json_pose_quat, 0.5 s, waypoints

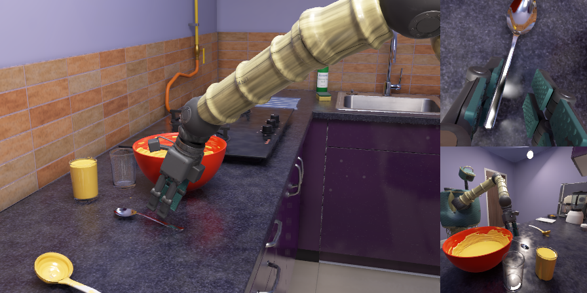R 699 -693 51, 25 -35 -90, -81 -58 0, 36. Camera 1080 227 473, -48 -83 -28, -87 50 0
{"arm": {"position": [0.699, -0.693, 0.051], "rotation": [0.099, 0.867, -0.446, 0.197], "gripper": 0.036}}

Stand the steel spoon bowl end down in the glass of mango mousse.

{"arm": {"position": [0.709, -0.687, 0.028], "rotation": [0.100, 0.866, -0.450, 0.196]}}
